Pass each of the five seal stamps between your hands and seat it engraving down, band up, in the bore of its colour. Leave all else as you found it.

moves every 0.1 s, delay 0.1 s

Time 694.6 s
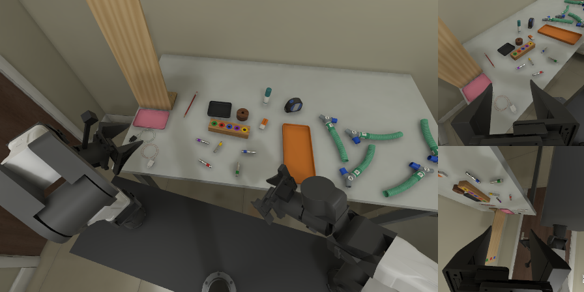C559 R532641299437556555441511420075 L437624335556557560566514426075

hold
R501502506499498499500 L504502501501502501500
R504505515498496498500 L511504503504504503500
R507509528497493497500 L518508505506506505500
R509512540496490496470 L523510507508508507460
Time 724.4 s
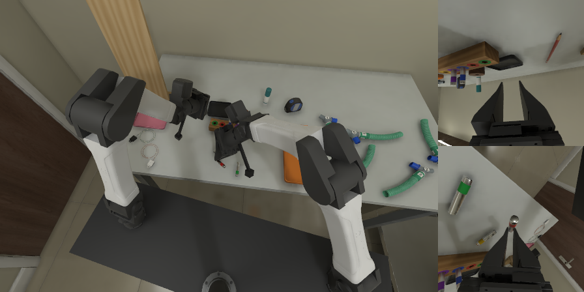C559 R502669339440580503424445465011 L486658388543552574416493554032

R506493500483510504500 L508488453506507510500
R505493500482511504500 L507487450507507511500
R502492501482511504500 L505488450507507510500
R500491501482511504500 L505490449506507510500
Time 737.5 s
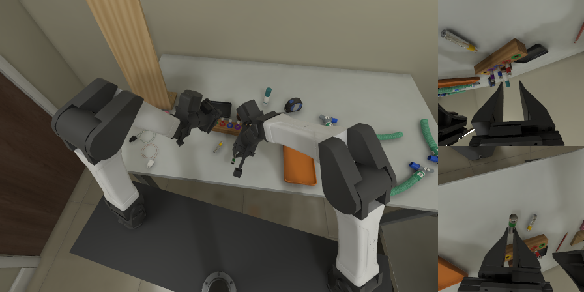C559 R518668343476595520414469542011 L497653371559549564439476575032

R489489510488507515500 L492481457508516508500
R487488511488507515500 L491482463507514507500
R485488511489507515500 L491485471506511505500
R485489510489507515500 L494489477505509504500
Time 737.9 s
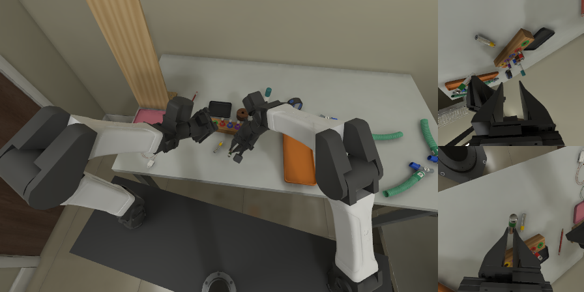C559 R513664347459591507425462555011 L494644356567548557458462582032

R484490510488507515500 L497494484503506503500
R483490511488506516500 L499497492
R482490513488506516500
R483490512488507515500
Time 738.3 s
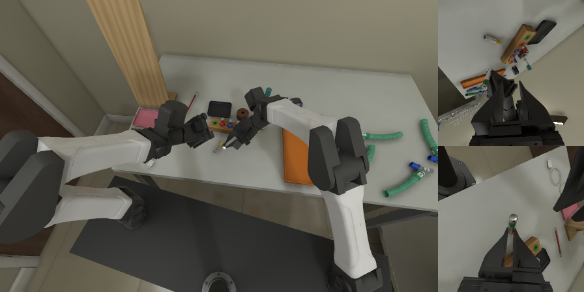C559 R507661351442581497439458567011 L492642351569549554464458583032

R482489513488507515500
R482489513488507516500
R482489513489506515500
R485491510490505513500
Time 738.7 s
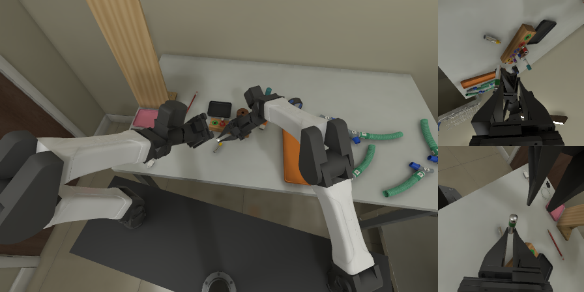C559 R500658355427568491453460579011 L492642351569549554464458583032

R488491510492505511500
R492493508494504509500
R495495507497502506500
R496496504
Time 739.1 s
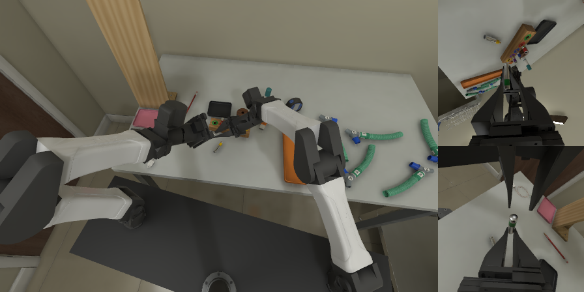C559 R496656358419557488462464585011 L492642351569549554464458583032

R500497503500501502500
R500497502
hold
hold
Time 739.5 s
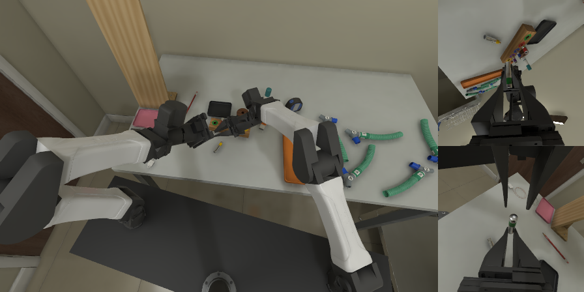C559 R495656358418557489463464586011 L492642351569549554464458583032

L508506502
L515511505501501499500
L517513508
L514509508
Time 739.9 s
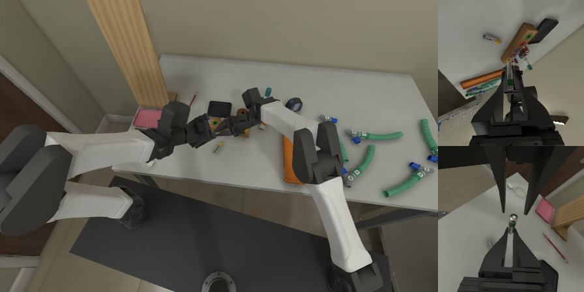C559 R495656358418556489463464586011 L496645353569548554464458583032

L511506507
R499495500 L508505505
L504503503
hold
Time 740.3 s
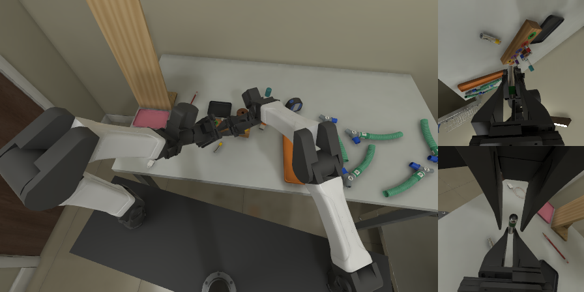C559 R495656358418556489463464586011 L499647355569548554464457583032

hold
L502499501500500500468
hold
hold
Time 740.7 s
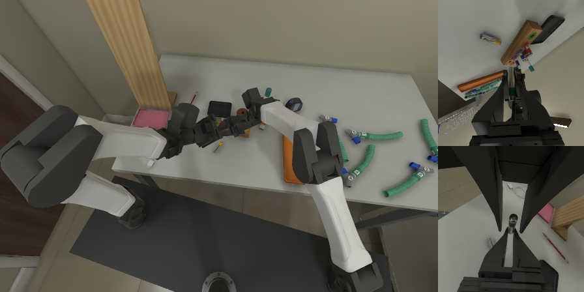C559 R495656358418556489463464586011 L499647355569548554464457583012

hold
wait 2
R499495501500500502518
hold
hold
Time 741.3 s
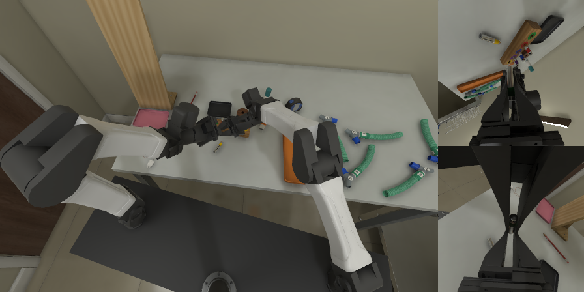C559 R495656358418556489464464586026 L499647355569548554464457583011

hold
R500495501501500501500 L501499500499500499500
R505495503503499501500 L501495499498497499500
R510495504505498501500 L501491500497495498500
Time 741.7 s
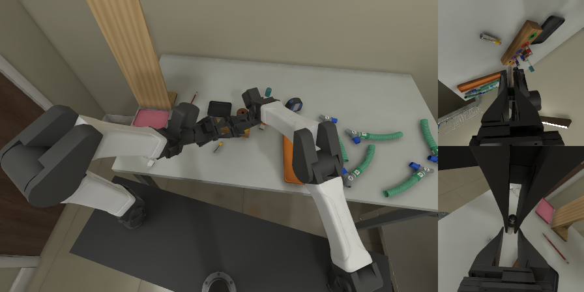C559 R496656359418556489463463585029 L499648355569549554463459584011

R516494506507498501500 L491491512495491497500
R520493506508497501500 L481495523493488496500
R521493502510497500500 L474500535492485496500
R519491497512496500500 L473506542491483496500
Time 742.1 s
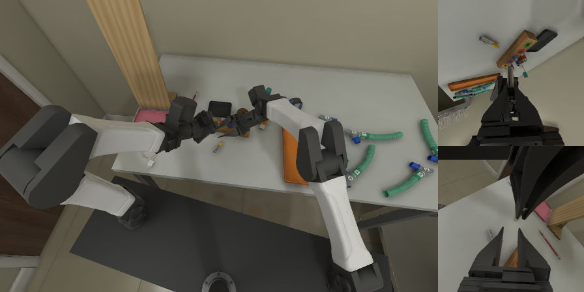C559 R503654360418557492460454580029 L492647362562553559450469581011

R516493490512496500500 L479509543490483495500
R514495487512496500503 L488510541489483495500
R512496483511496500500 L504509538489483496500
R511495484512497499500 L518509535490483496500
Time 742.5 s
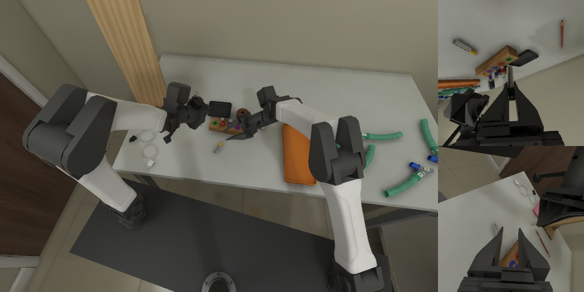C559 R508652356418557496457442569032 L488652377551559563431484570011

R511494484512497499500 L529510533490483496500
R510493486512496500500 L535512528490484497500
R508493487512496500500 L532511521491487497500
R507493488511497500500 L523511514493490498500
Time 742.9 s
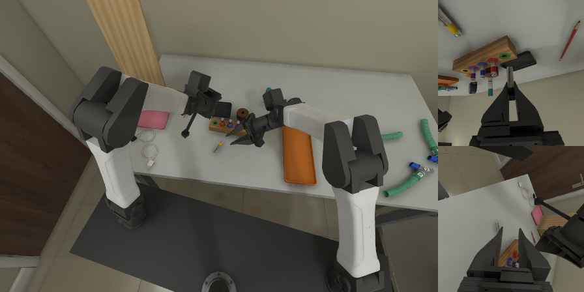C559 R512651350418558501453432557032 L499656388540565565417496555011

R507496489509498499500 L511511508
R507498491507498499500 L503511504499498499500
R506498493505499499500 L500509502
R505497495504499500500 L502505501
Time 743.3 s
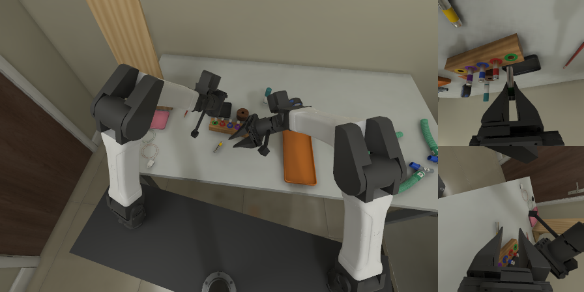C559 R514650346419558505451427549032 L501661390537567564414499551011

R503497497 L501502501
hold
R501498500501500500500 L501500501500500500500
L501500501
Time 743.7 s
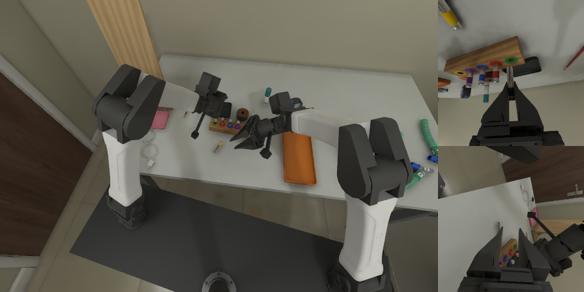C559 R515650345418558505451427547032 L501662390537567564414499551011

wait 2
L499501501
L497504500
L496506499
L495506501
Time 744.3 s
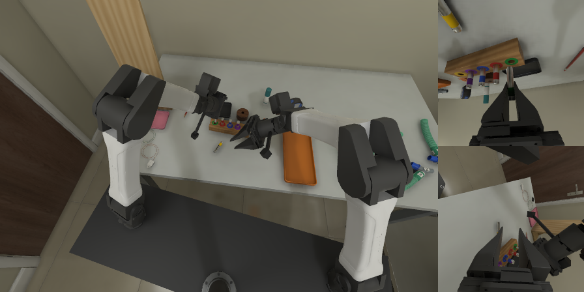C559 R515650345418558505451427547032 L500663389537568564414499551011

L496506502
L499506502
L501506502502500499500
L500506503503500499500
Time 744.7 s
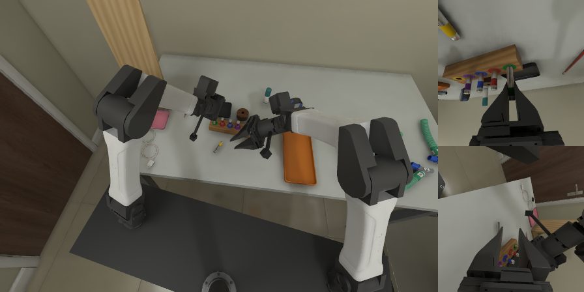C559 R515650345418558505451427547032 L499665389537567564414499551011

L498507501507500497500
L497507499511500494500
L497506498511500493500
L499505499509500495500
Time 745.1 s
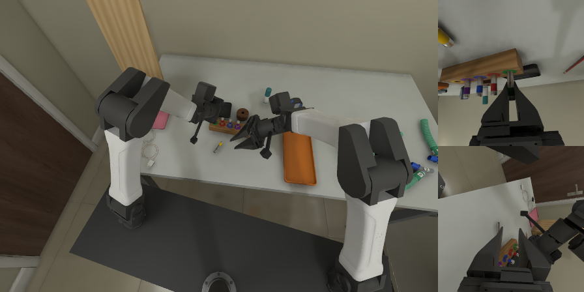C559 R515650345418558505451427547032 L499668389541558571414498551011

L499504500
L499503501
L500503500501500499500
L498503501
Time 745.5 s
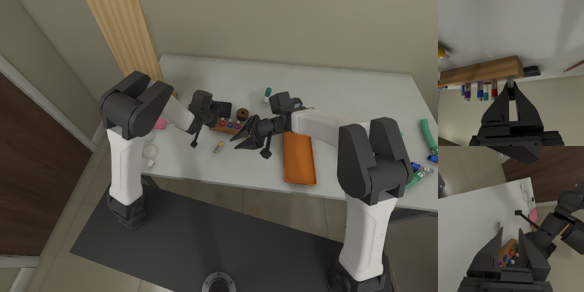C559 R515650345418558505451427547032 L499669389543552574414498551011

hold
hold
L499503499499500500512
hold
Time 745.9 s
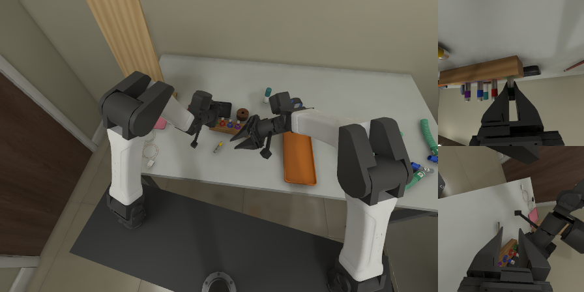C559 R515650345418558505451427547032 L499669389543551574414498551015

hold
hold
R501498505502500500500 L498499496
R501500511504501500500 L495492490
R501502519506501500500 L491485480
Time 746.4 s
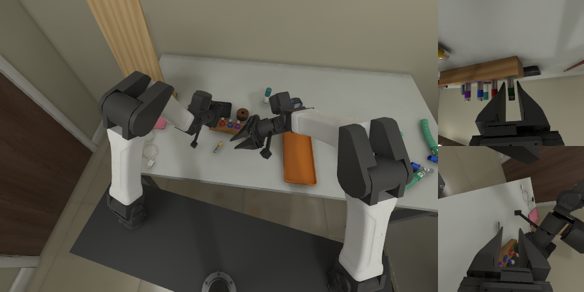C559 R515649346418558506451426546032 L499668388543552574414499551023

R502506523507501500500 L491478470499500501500
R502508524507501499500 L494481459497501502500
R502507522506501499500 L498491451494502503500
R501505519506501499500 L500504446492503504511
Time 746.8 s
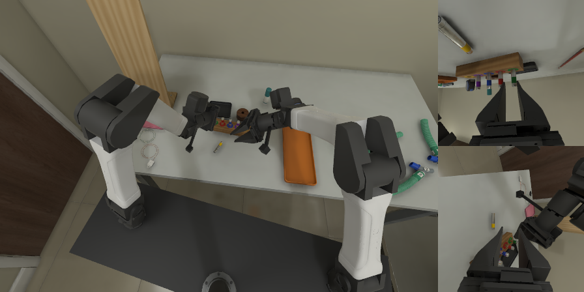C559 R515651354419557512452422540032 L496661375543555572414499552023

R500504516505501500500 L500510447492503505500
R500504512504501500500 L501512453493503504500
L502512462495502503500
L503512476497501502500
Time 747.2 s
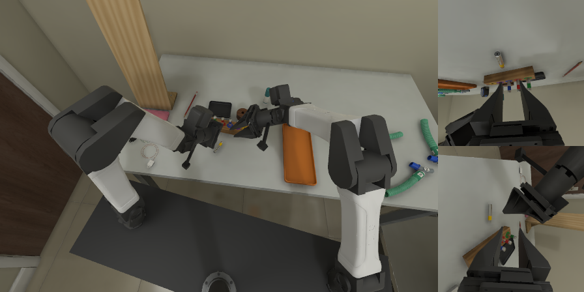C559 R515652359419556516452420536032 L497665356542564564417500555034

L504513490
L504511499
hold
L500503499499500500500
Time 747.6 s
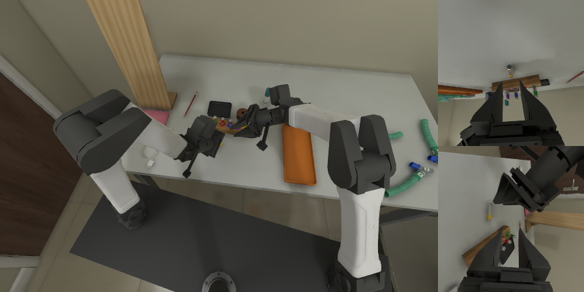C559 R515652359419556516452420536032 L499670352542566562417500556034

L500501499
hold
hold
L503508504
L506516508500501500500
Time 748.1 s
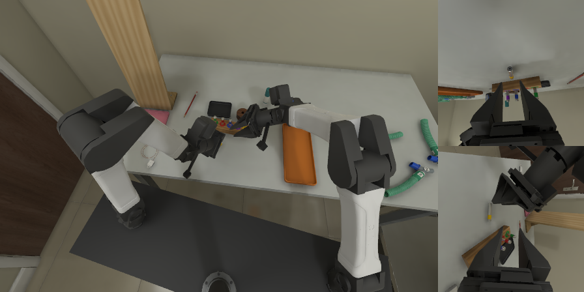C559 R515652359419556516452420536032 L499671352542566562417500556034

L508519509
L506515508
L504510506
L503508505
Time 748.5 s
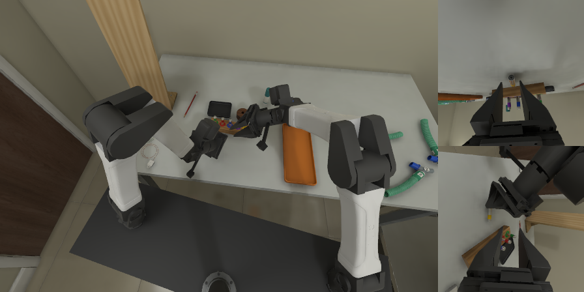C559 R515652359419556516452420536032 L501677355542566562418500557034

hold
hold
L500501501
L500501501500500500466
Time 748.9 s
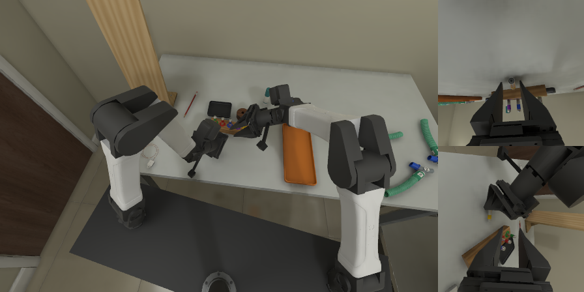C559 R515652359419556516452420536032 L501678356542566562417500556034

hold
hold
hold
R498503502 L500495500501501500500
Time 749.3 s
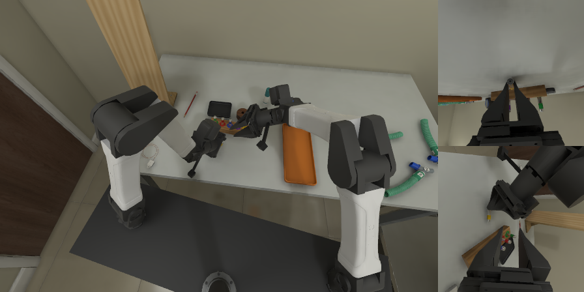C559 R515652359419556516452420536032 L501678356542566562417500556011

R492505500501498499500 L499486498502502499500
R488507499501497499500 L497473497505504497500
R482508497501496500500 L497461496508508495500
R481508496501496500500 L495456496510510494500
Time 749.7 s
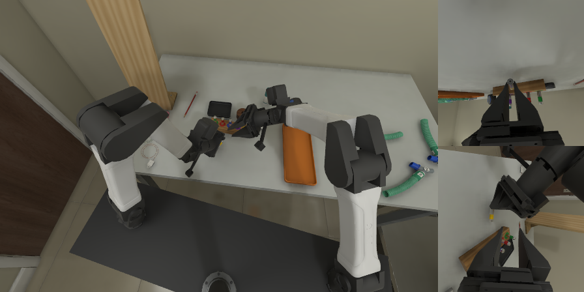C559 R511654358418556514450420533032 L500670354547562562421499561011

R483507496502496500500 L494460495510509494500
R486505497502497499500 L493469495508508495500
R489504498501498499500 L494477496506506496500
R492503499501498500500 L496483499505504497500
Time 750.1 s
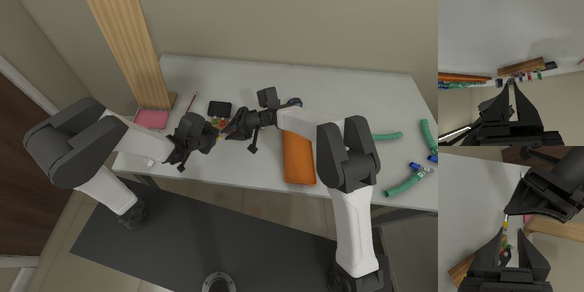C559 R505655357418556511449419530032 L497658352557553563428496569011

L499489500
hold
hold
hold
R492508500
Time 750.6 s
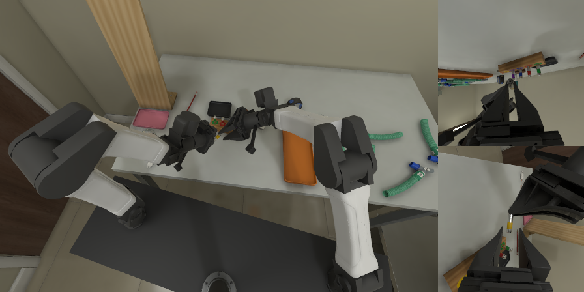C559 R504655357418556511449419529032 L497656351559551563429496570011

R486513499499500500500
R484514500
R486510501
R489507503
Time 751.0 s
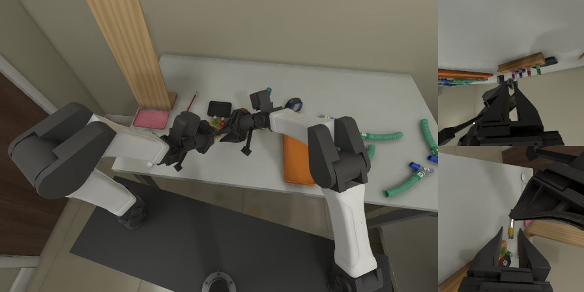C559 R500659356418556510449420530032 L497656351559551563429496570011

R492506503
hold
R498503501
hold
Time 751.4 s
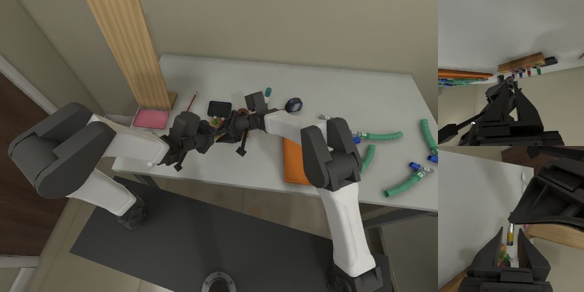C559 R497661357418556510449419530032 L497656351559551563429496570011

R499502501500500500468
hold
hold
hold
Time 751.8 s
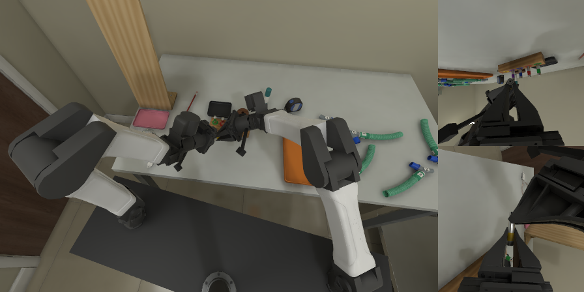C559 R497661357418556510449419530011 L497656352559551563429496570011

hold
hold
L501497501501501499518
hold
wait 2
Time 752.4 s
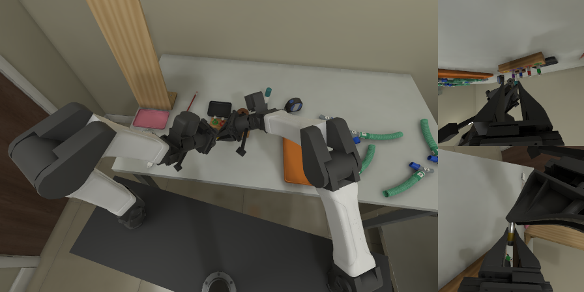C559 R497661357418556510449419529011 L497656351559551562429496571029

R500502502501500499500 L500494501
R504501505503499497500 L499490500
R507499508506497494500 L498487498501500499500
R511498511509497492500 L497484496
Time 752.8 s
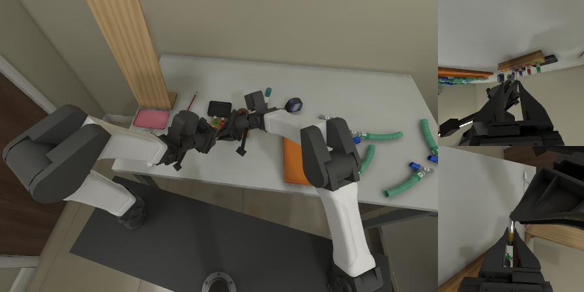C559 R499661359420559511445421526011 L496653351559550563429496571029

R514497513511497490500 L493482496
R517498514513496488500 L488480498500498500500
R517496516514496487500 L485482501499497501540
R516496516515496487500 L482487506498496501540
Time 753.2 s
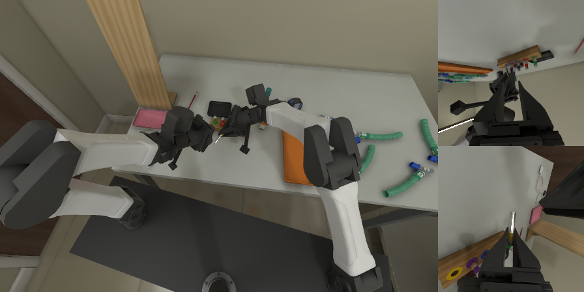C559 R505662364430569518431428510011 L492646350558551564428496569037

R516496515515496487500 L480492509498495501538
R517494514515495487500 L482495510498495501500
R516492515515495487500 L485496510499496501500
R516491517515496487500 L488496509499496501500
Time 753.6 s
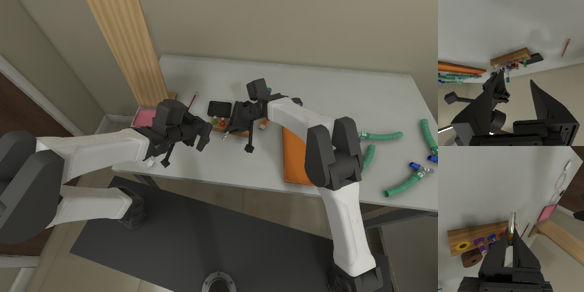C559 R511663368442577527419442493011 L485645353553554565424497565075

R516491518516496487500 L490497507499497501500
R515491517516496487500 L491497506499497501500
R513491516515496488500 L493498505
R512493515515495488500
